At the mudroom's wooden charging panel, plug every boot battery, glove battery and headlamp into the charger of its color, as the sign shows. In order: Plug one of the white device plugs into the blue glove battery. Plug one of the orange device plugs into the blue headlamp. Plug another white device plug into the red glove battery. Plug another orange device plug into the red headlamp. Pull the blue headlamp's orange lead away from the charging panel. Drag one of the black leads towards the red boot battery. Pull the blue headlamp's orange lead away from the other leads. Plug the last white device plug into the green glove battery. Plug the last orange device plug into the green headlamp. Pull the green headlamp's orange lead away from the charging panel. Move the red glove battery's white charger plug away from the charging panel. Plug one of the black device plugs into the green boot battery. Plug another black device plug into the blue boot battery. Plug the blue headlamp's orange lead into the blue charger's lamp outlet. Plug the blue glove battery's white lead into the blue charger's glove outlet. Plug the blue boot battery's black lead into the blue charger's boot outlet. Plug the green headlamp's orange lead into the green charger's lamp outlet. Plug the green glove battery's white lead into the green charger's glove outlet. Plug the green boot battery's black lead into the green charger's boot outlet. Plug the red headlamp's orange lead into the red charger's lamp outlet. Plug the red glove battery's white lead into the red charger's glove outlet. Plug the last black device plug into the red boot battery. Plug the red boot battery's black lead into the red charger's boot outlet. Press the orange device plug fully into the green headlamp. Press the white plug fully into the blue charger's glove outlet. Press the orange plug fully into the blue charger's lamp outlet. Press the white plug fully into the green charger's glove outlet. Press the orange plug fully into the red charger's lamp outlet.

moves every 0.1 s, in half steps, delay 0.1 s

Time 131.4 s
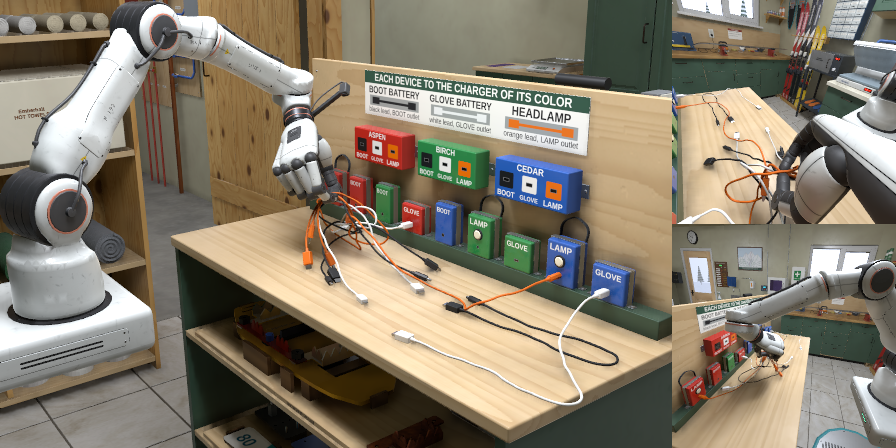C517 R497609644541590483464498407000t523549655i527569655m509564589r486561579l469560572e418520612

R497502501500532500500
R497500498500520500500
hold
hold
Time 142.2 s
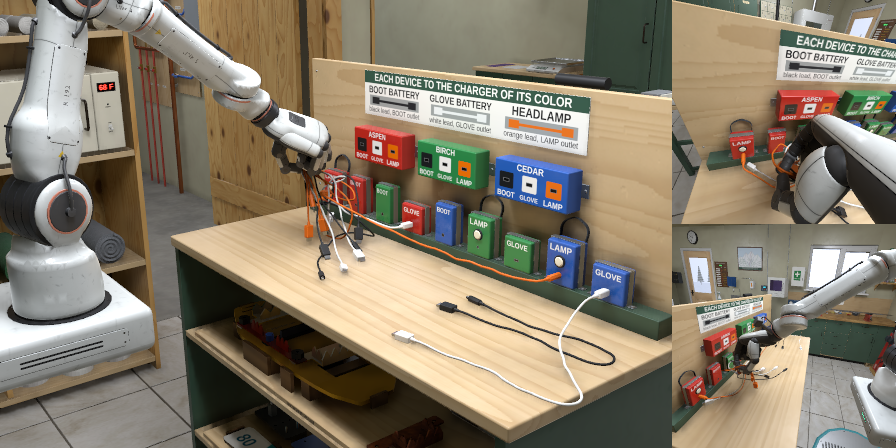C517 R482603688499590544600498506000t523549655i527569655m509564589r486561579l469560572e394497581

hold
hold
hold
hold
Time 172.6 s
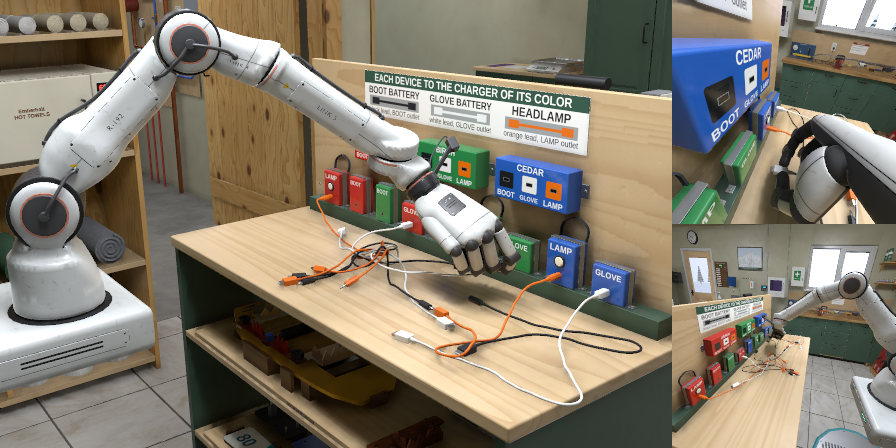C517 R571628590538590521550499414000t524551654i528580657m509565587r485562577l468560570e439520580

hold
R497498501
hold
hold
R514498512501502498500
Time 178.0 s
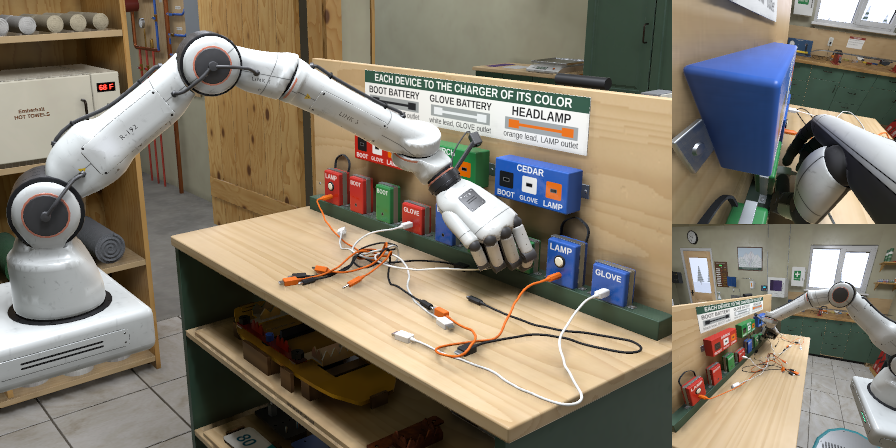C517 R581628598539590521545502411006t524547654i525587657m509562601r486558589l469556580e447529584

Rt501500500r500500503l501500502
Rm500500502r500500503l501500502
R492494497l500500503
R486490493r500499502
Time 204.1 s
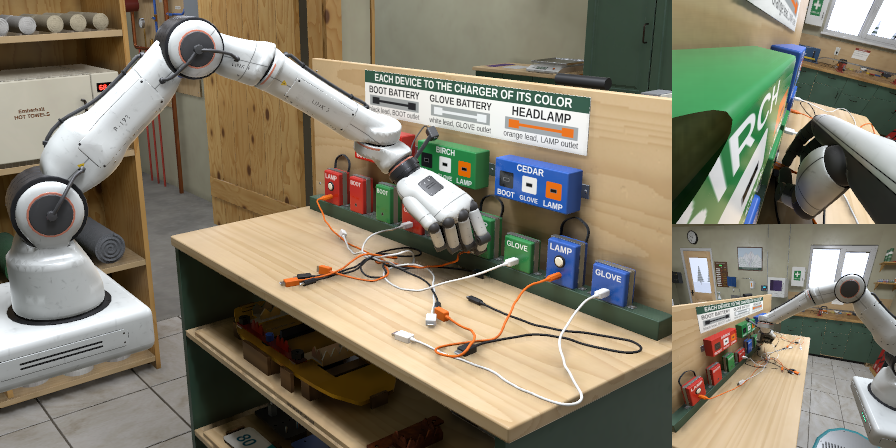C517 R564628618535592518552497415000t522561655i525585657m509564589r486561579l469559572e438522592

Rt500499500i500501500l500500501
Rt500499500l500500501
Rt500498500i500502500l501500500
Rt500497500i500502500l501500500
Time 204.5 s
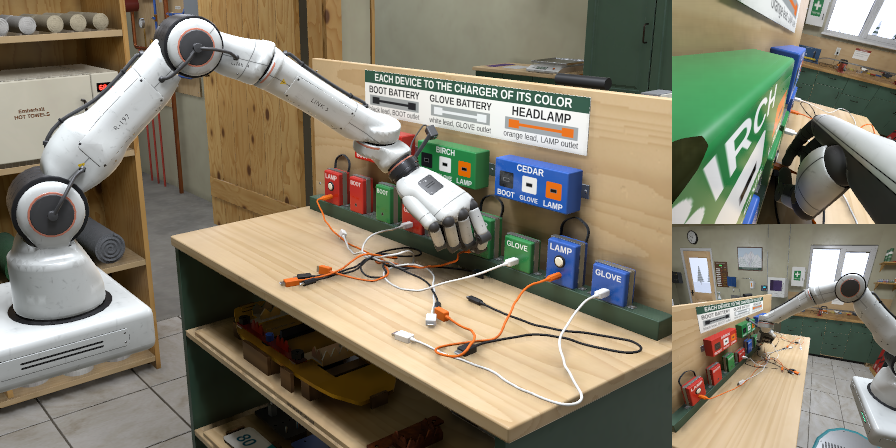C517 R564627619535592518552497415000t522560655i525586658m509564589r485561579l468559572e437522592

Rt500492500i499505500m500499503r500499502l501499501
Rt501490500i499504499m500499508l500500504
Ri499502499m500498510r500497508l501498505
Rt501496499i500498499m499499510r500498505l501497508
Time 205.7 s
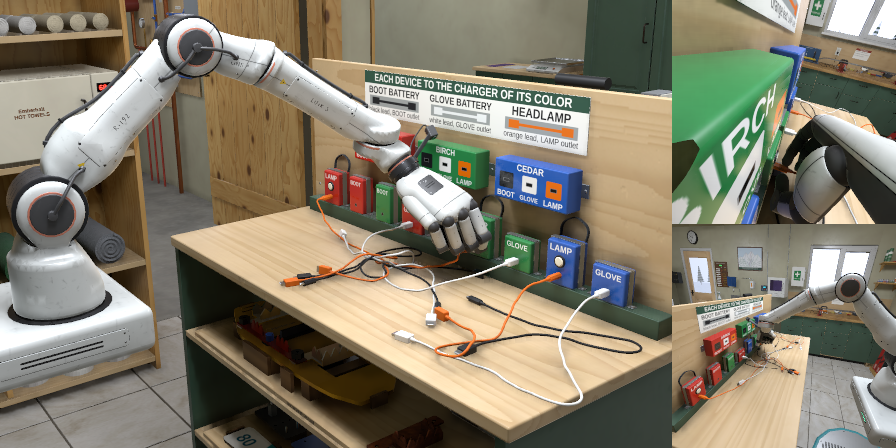C517 R563628618535591520553497416004t524548655i525586657m509561605r486557594l470556584e437521591

R486502474511496495500
hold
Ri499500500
Rt500503500i500497500
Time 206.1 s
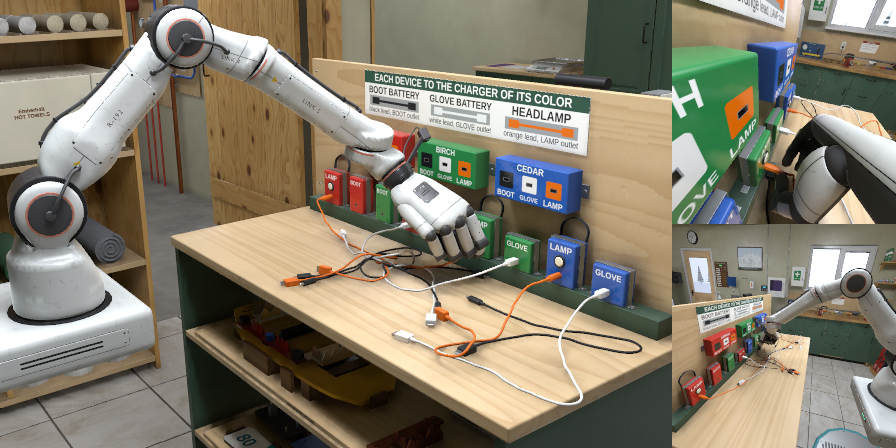C517 R562628615537590525555500417004t524548655i525585657m509561605r486557594l470555584e435518588

Rt500505500i501495500
hold
Rt500504500i501495500
Rt500503500i500495500
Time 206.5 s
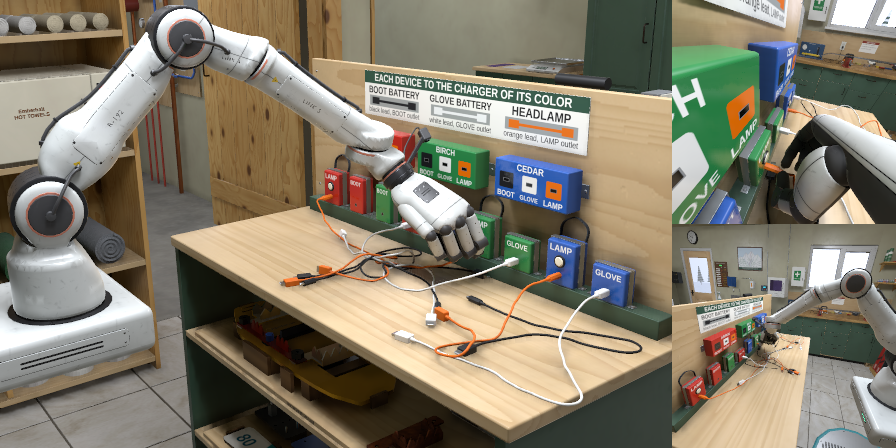C517 R562628615537590524555500416000t524553655i526580657m509561605r486557594l470555584e435518588

Rt500498500i500495500
Rt500500499i500499499
Rt501509495i501493495m500501499r500501498l500500499
Rt503522489i504481488m500500496r500500496l500500496
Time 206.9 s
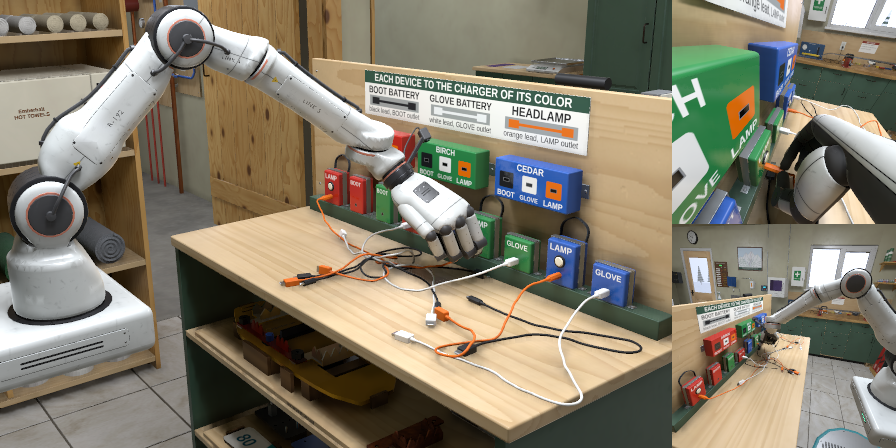C517 R562628615537590524555500416000t524553655i526577656m509561605r486557593l470555584e435518588

R500498500t505531481i506472480m500500495r500500496l501501496
R502498501t505531481m500500495r500500496l501501496
R505498503t505531480i507470478m500500495r500500496l501501496
R507498504m500500496r500501496
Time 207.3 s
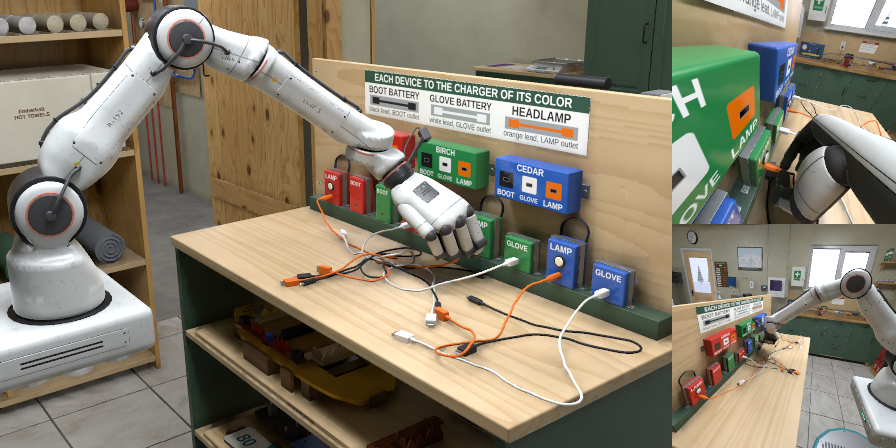C517 R562628615537590524555500416000t524555654i526578658m509562598r486557588l470557579e435518588

R508500506501500498500m500500496r500501496l500501497
R510500507t505531480m500500496r500501496l500501497
R512498508m500500496r500501496l500501497
R512498508t506530482m500501496r499501497l500501497
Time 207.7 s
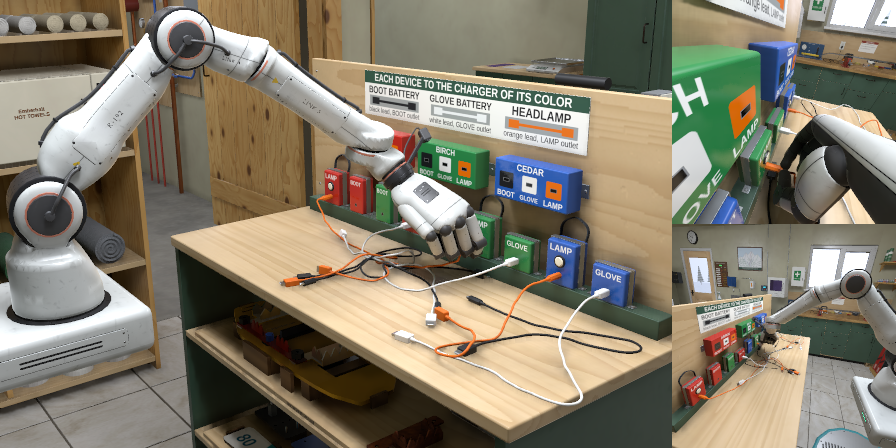C517 R562628615537589524555500416000t523555653i526578658m509562593r486558583l469558575e435519589

hold
Rm500502498r499502498l500501499
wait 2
R504498501
R499498497r500501499
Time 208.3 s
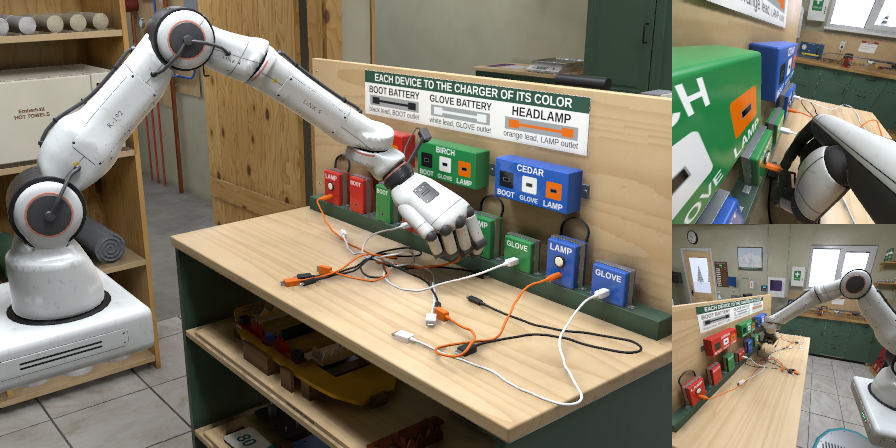C517 R562628615537589525555500416000t523555653i526578658m509564589r485560580l469559573e435519589

R498498496t505522488i505478484m500500503r500500502l501499502
Rt503506496i502494493m500499505r500499505l501498503
Rt501494501i499506498m499498513r500499508l501497510
Rt501492501i499508498m500499508r500498506
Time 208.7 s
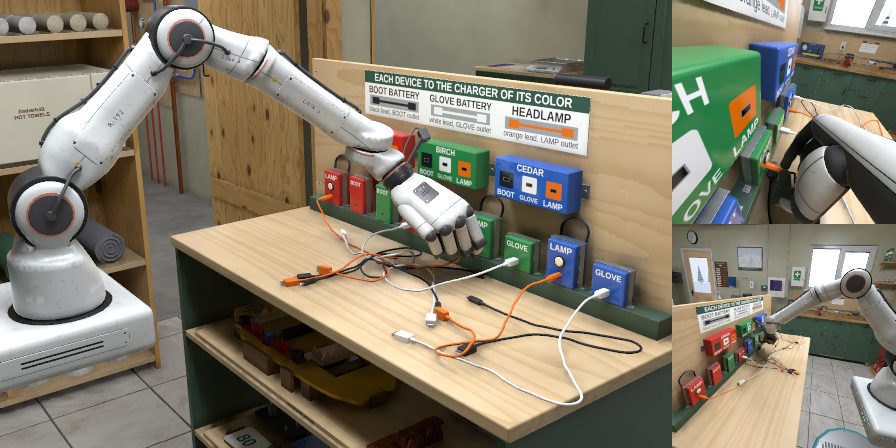C517 R562628615537589525555500416000t524555653i526579657m509563594r486559584l469558575e435518588

Rt501491502i499508501r500499503
Rt500496501i499503501m500500503r500500503l500500503
Rm500499505r500500503l501500502
Rt500501500i500499500m499500503r500500503
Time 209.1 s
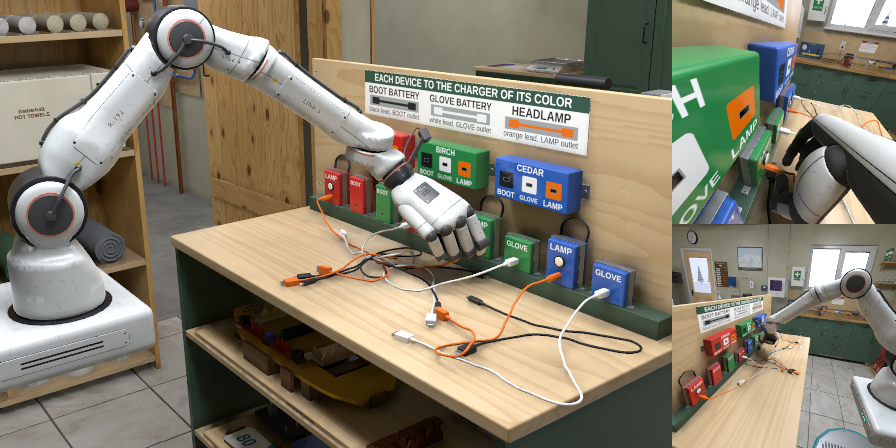C517 R562628615537589525555500416006t525547655i525587657m509562602r486558590l469556584e435518588

Rm500500502r500500503
Rr500499502
Rr500499502
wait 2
R492494497
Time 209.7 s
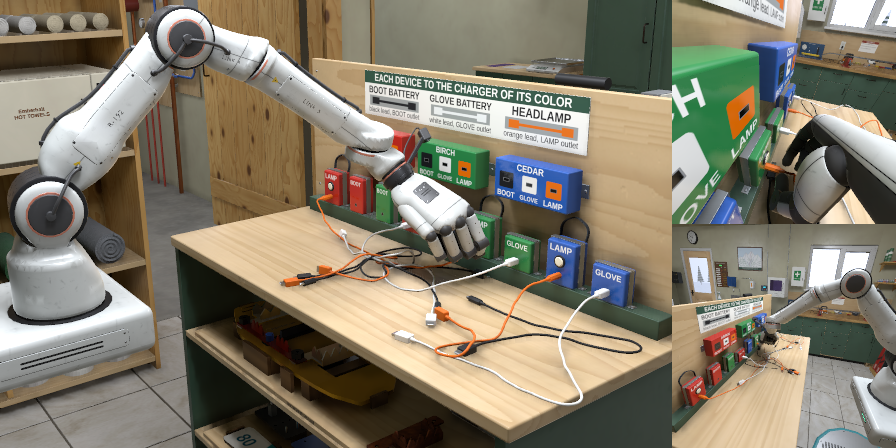C517 R562628615537589525555500416005t525548655i525586657m509561605r486557594l470556585e435518588

R486490493
R477482487
R472474484t500499500i500501500
R462468481
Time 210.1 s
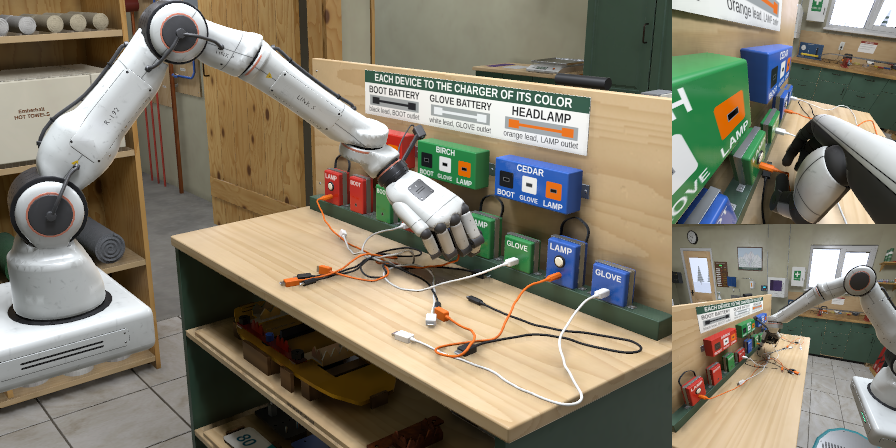C517 R558625613538589525555500416005t525548655i525586657m509561605r486557594l470556585e431514586

R451470486499502502500
R449492521499506502500
R455520559498510499500
R467542577497512501500
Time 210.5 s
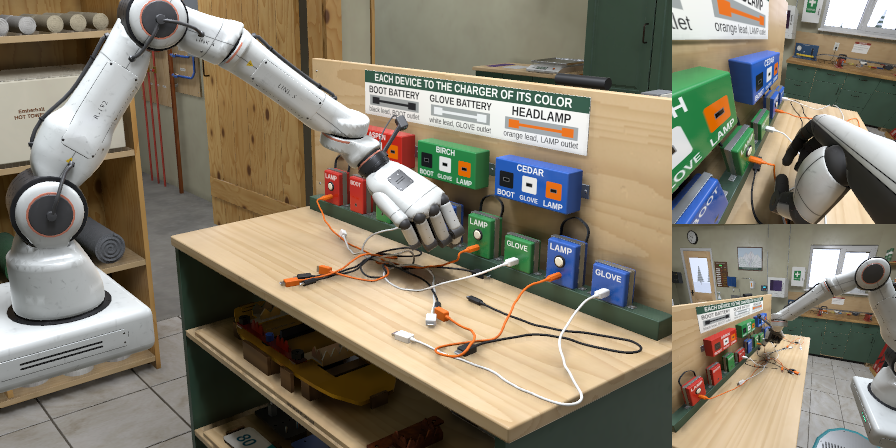C517 R548623617539589523551500414006t525547655i525587657m509562605r486557594l470556585e425511588

R480548573497512501500
R500550553500510500500
R515546532500506500500
R514540512
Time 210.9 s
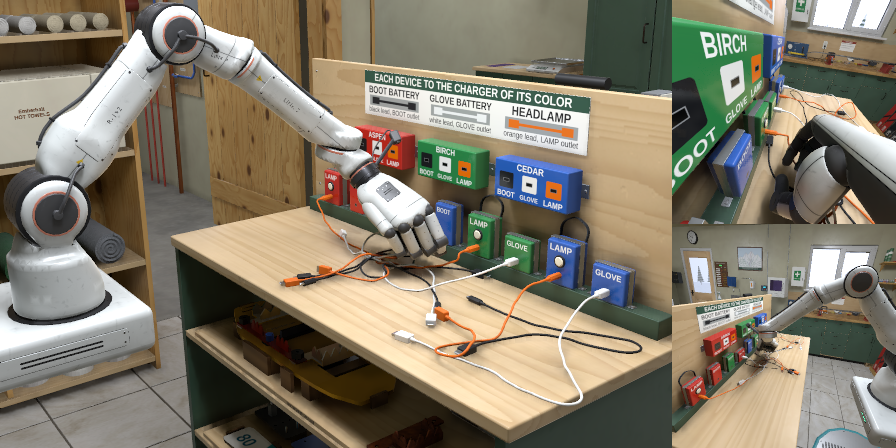C517 R547634629541590518544498410006t525547655i525587657m509562605r486557594l470556585e431519598

R503532502
R498524499
R498518499
R498510499
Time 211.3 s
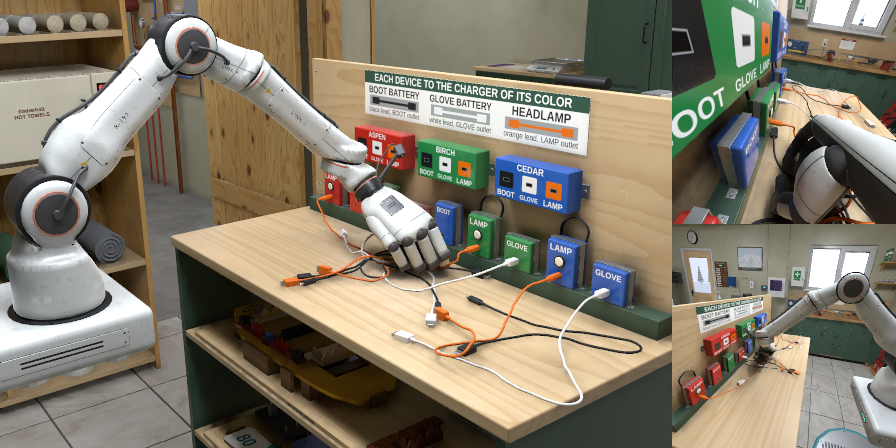C517 R548640629540590518545498411006t525547655i525587657m509562605r486557594l470556585e434522599

hold
hold
Rt499505500i500495500
hold
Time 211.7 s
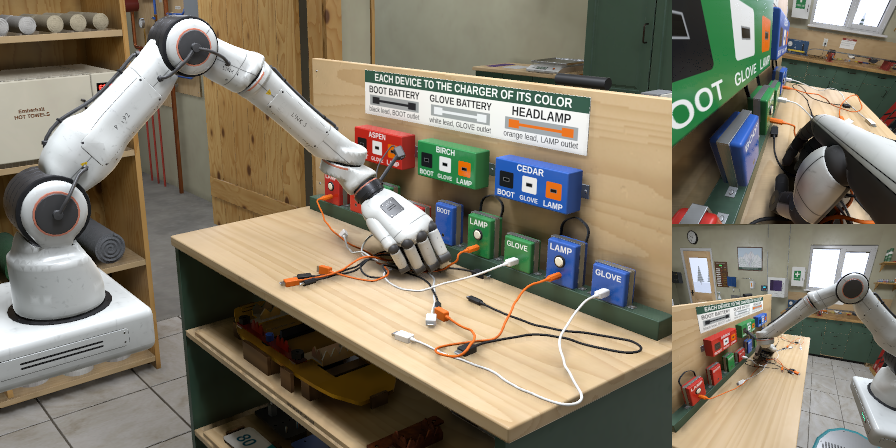C517 R548640629540590519545498411004t525548655i525586657m509562605r486557594l470556585e434523599

Ri501494500
Rt500503500i501494500
Ri501494499
R499502497t500503500i501494499
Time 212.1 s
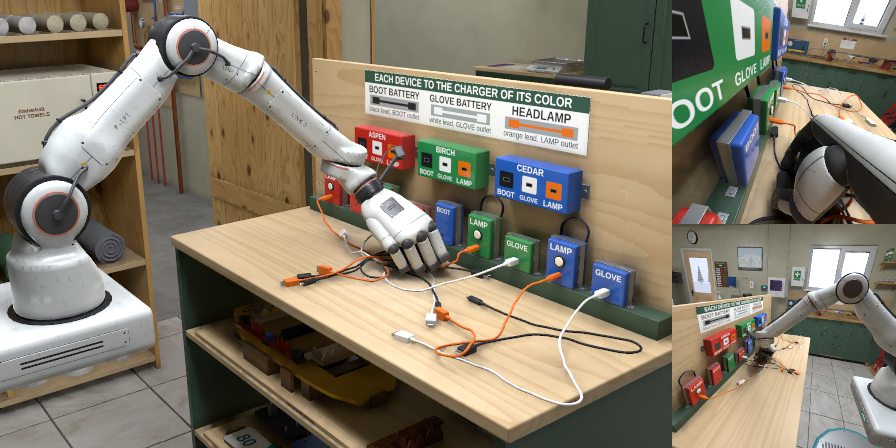C517 R548640629540590519545498411000t525553654i526578657m509561605r486557594l470556585e434523599

Rt499503500i500495499
Rt499504500i500495500
hold
Rt500504500i501496499
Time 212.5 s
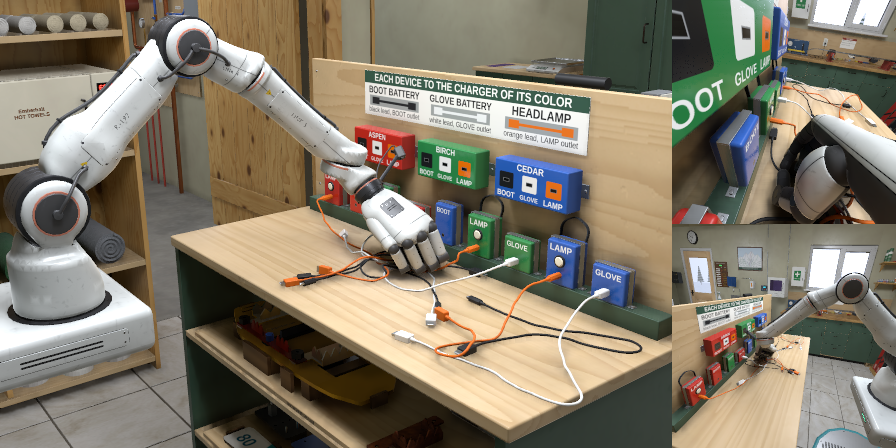C517 R548640629540590519545498411000t525555655i526574657m509561605r486557594l470556585e434523599

Rt500505500
Rt500500499i500499499
Rt500503498i500496497m500500499r500500499l500500499
R499502497t500505497i501493496m500500496r500500496l500500496
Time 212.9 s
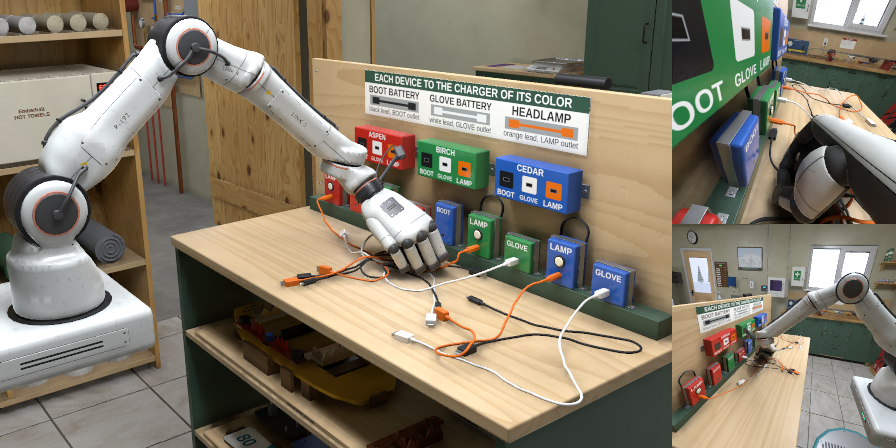C517 R548640629540590519545498411000t525555655i526574657m509561605r486557594l470556584e434523599

R497494498t501507497i502493496m500499495r500500496l501500496
R493486503m500500495r500500496l501501496
R483478515t500506498i501494497m500500495r500500496l501501496
R469476525t500504499i500496498m500500496r500501496
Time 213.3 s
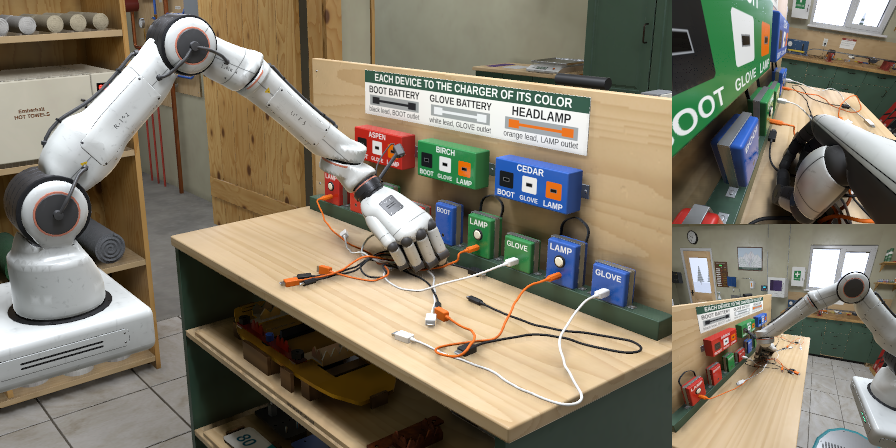C517 R547638630540590519545499411000t525556655i527574657m509561598r486557588l470557579e432521599

R461470529t500503499m500500496r500501496l500501497
R463464526500502500500m500501497
R471460511500504500500r499502498
R478462497t500504498i501495497l500500499
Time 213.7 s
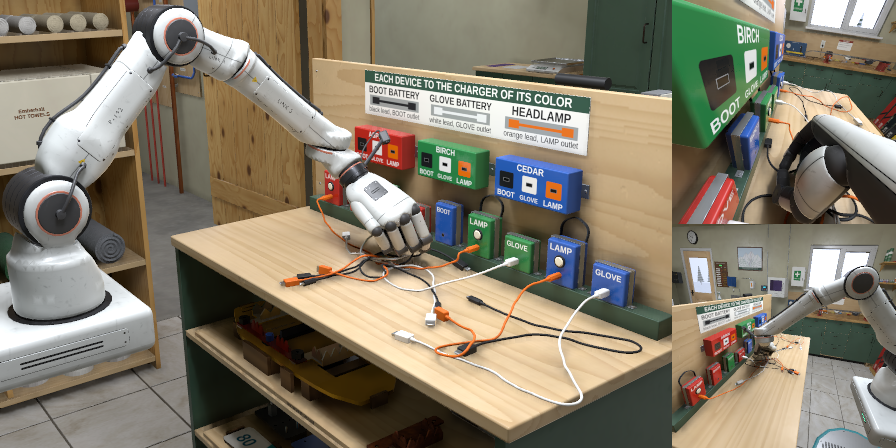C517 R539631635541589518543498410000t525556655i527574658m509562594r486558584l470558576e426517600

R481462492502504501500t500505498m500501498r500502498l500500498
R482462490502506501500t500504498m500501497r500502497l500501498
R481460485500510500500t500503498i500496497m500500499r500501499l501500500
R480458479500516500500m500500501r500500501
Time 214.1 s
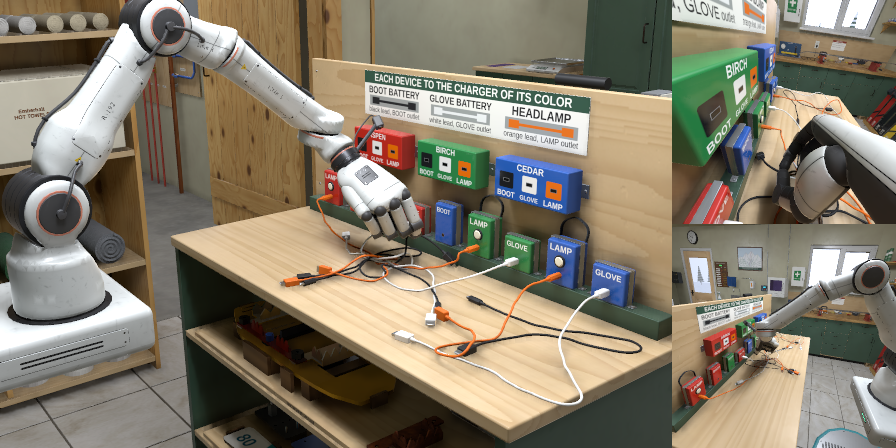C517 R535622633542589516539499408000t525556655i527574657m509563592r486560582l469559574e422513597

R481458478499518502500m500500502
R482462480499518502500t500504498i501495497
R489478488t500505498i501494497m500500499r500500499l500500499
R496492495m500500498r499501498l500501498
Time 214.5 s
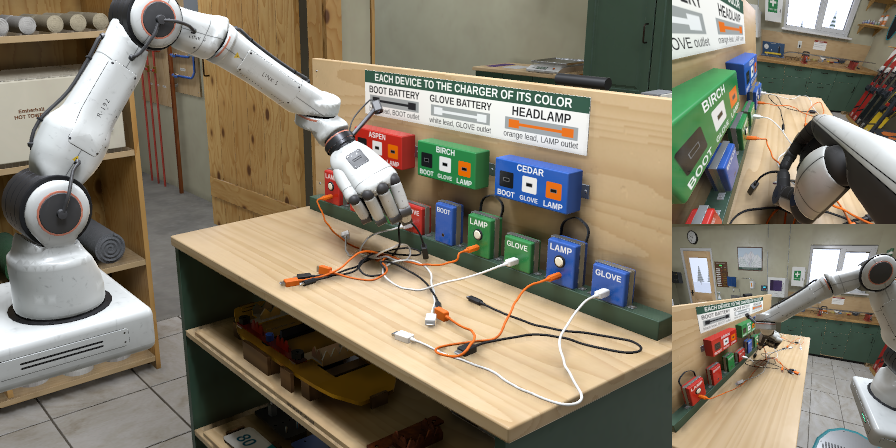C517 R532615630543589511528499404000t525556655i527574657m510563593r486560583l470558575e419511596

Rm500501497r499501497
Rt500503499i501496498m500500499r500500499l501500500
Rm499500502r500499501l501499502
Rr500499502
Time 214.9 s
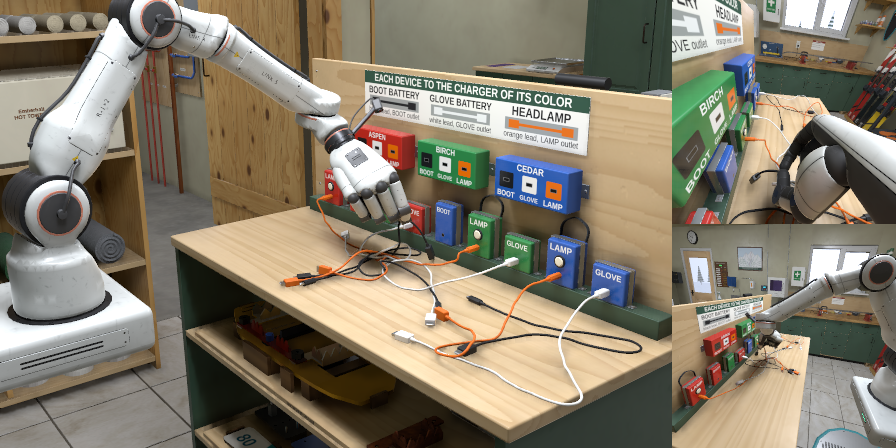C517 R532615629543590511528498404000t525555655i527574657m509563591r486560582l469558574e419511596

Rm500499503r500500502
Rl501500501
Rr500500501
hold
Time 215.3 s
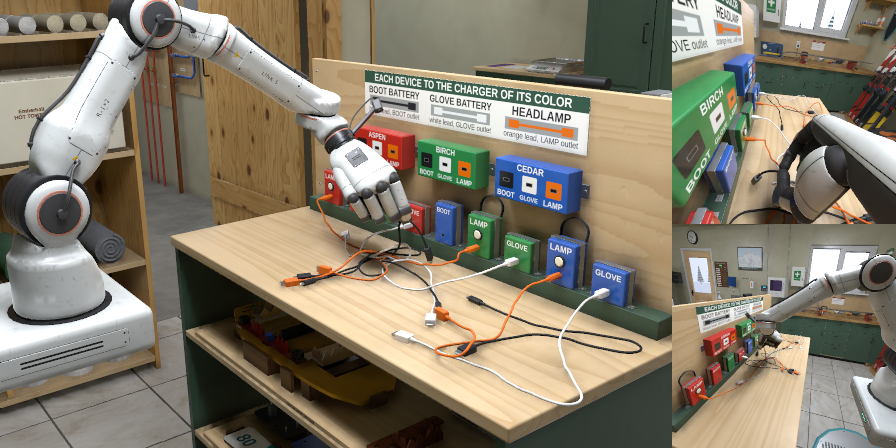C517 R532615629543590511528498404000t525555655i527574657m509562594r486560584l470558576e419511596

Rl500500501
Rm500500501
hold
hold
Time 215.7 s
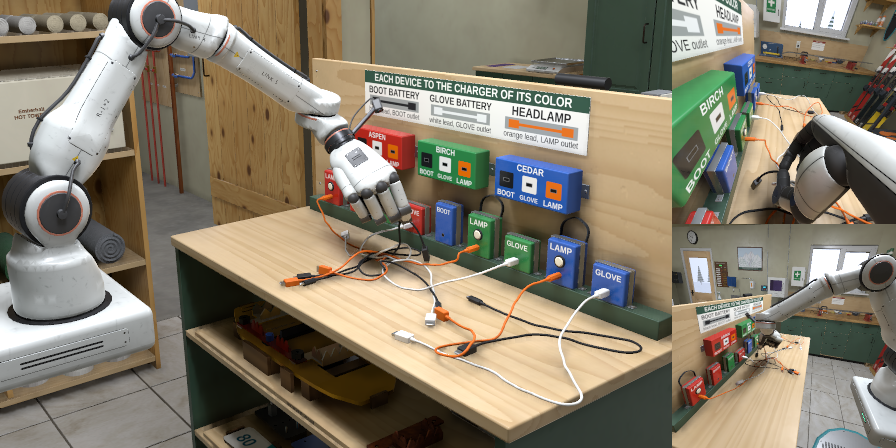C517 R532615629543590511528498404000t525555655i527574657m509562595r486560584l469558576e419511596

hold
hold
hold
hold
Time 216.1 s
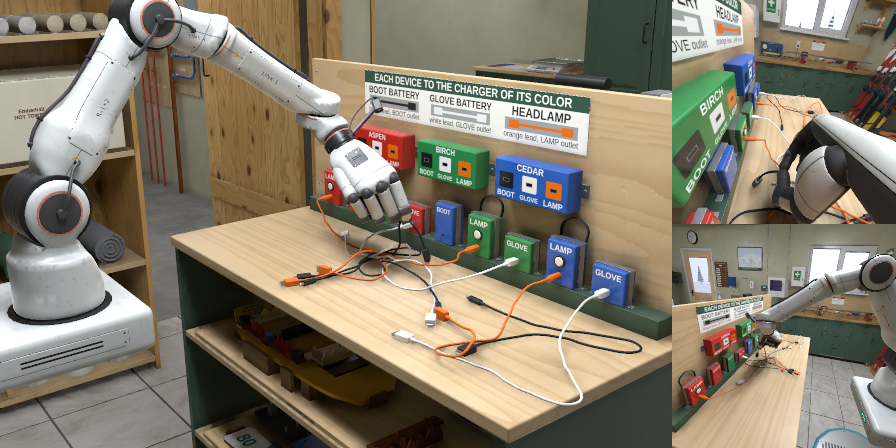C517 R532615629543590511528498404000t525555655i527574657m509562595r486560584l469558576e419511596

hold
R494484494500514500500
R489470488500528500500
R486466485500532500500
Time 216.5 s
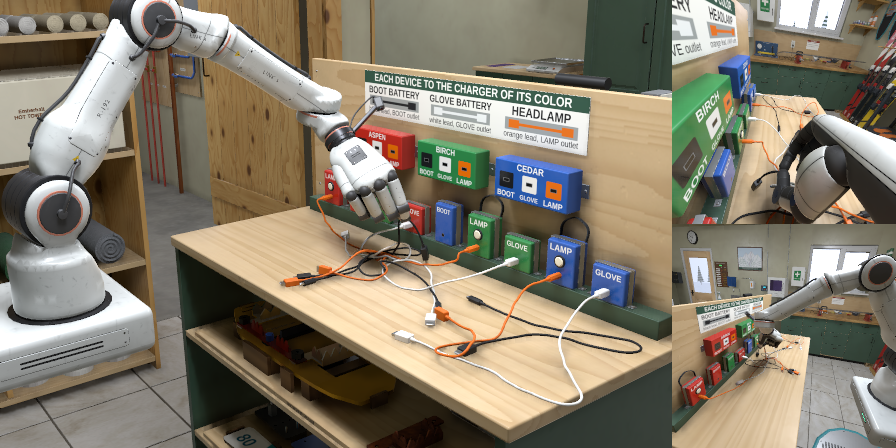C517 R531612628544590507519498402000t525555655i527574657m509562595r486560584l469558576e420511597

R486470485500534500500t500504498m500501499r500500499l501500499
R482478483500536500500t501505498i501495497m500501498r500500498l501500498
R477484480500536500500i501494496m500501497r500501497l500501497
R472488477500536500500t501506497m500501496r500501497
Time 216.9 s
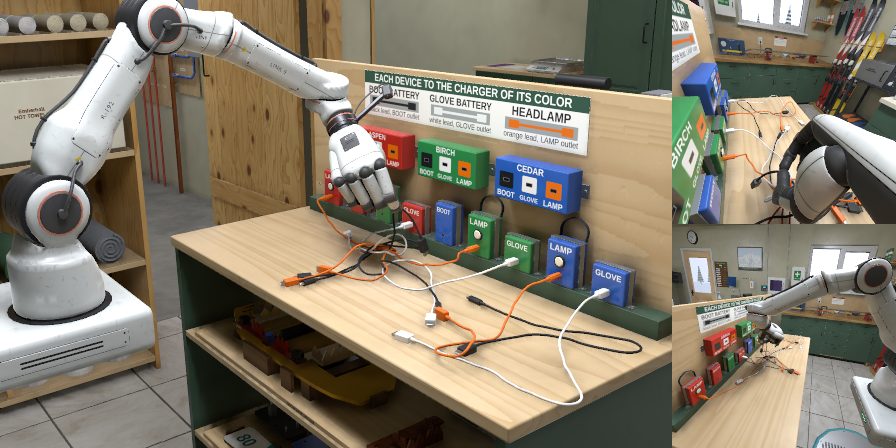C517 R527607624545589496493499400000t525556655i527574657m509563593r486560582l469558574e422514599

R474490475500538500500i501493496r499501497l500501498
R475490476499538502500
R477492477499538502500m500500499
R474496478500538500500t501507497r500501499
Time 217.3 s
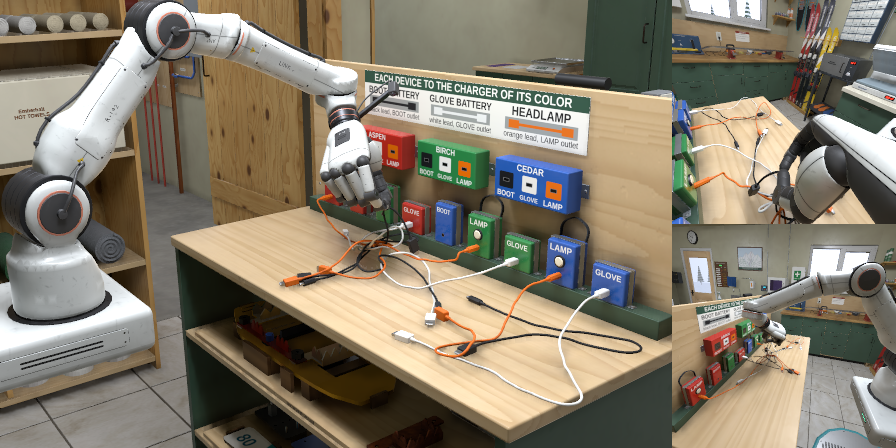C517 R522605619542589483466499406000t524556655i527573657m509564590r485560580l469559573e425517601

R474504478500536500500
R477506477499534502500
R479506478499534502500
R477506477500534500500
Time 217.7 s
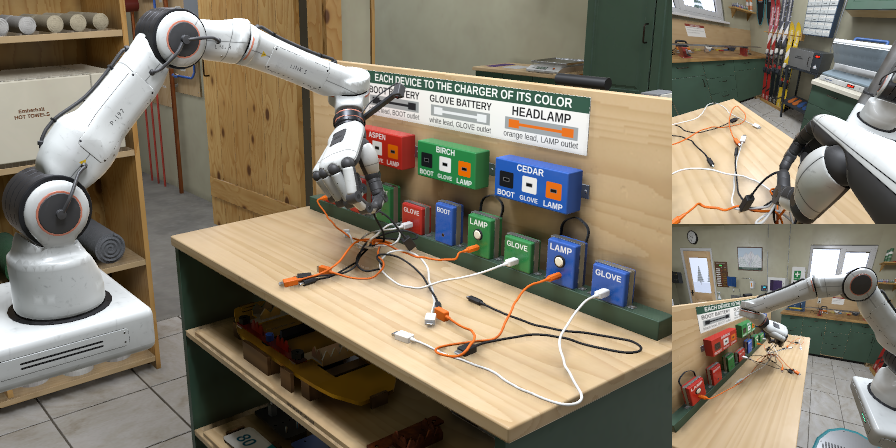C517 R516606614536589473442498418000t524556655i527573657m510564589r486561579l469559572e430520602

R477506477500532500500
R479510478501532503500
R481516482501532503500
R480520484500530500500
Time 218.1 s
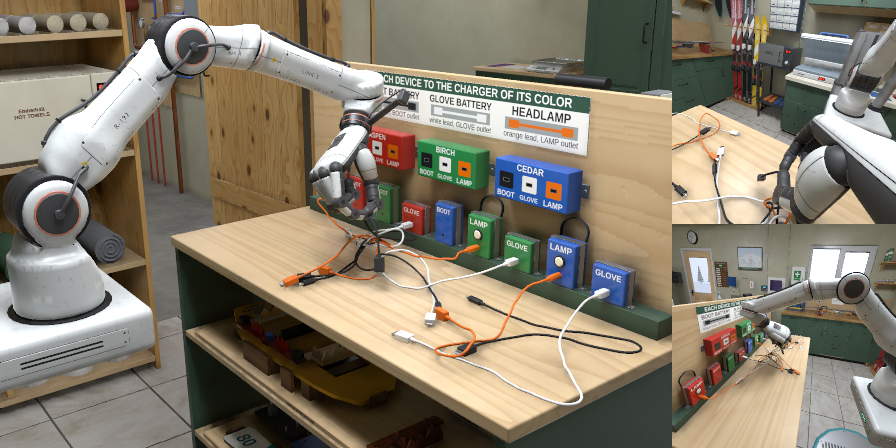C517 R511609610528590465424498435000t524556655i527573657m510564589r486561579l469559572e434524601

R481518485500528500500
R488510489500518500500
hold
hold
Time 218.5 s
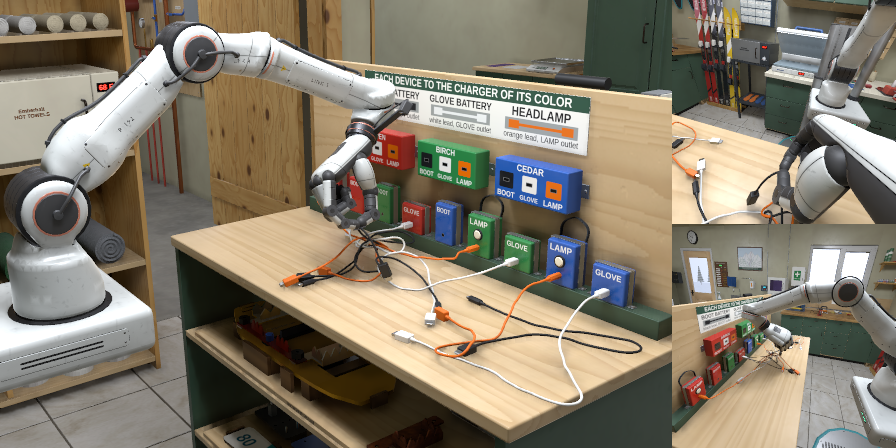C517 R509612608523589461416498446000t524556655i527573657m510564589r486561579l469559572e436525601

hold
hold
hold
hold
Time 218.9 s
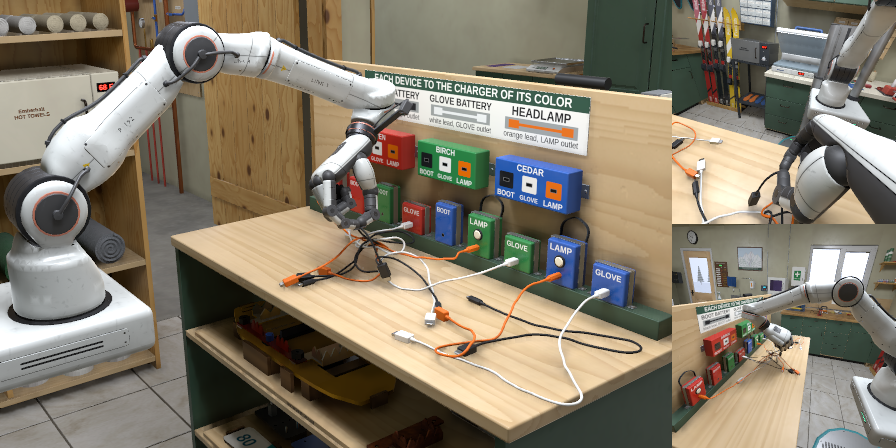C517 R509612607523589461416498445000t524556655i527573657m510564589r486561579l469559572e436525600

hold
hold
hold
hold
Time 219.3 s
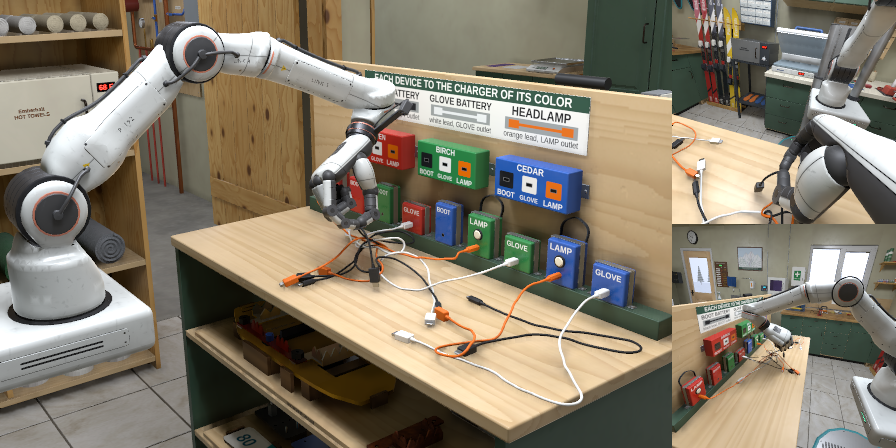C517 R509611607523589461416498445000t524556655i527573657m510564589r486561579l469559572e436525600

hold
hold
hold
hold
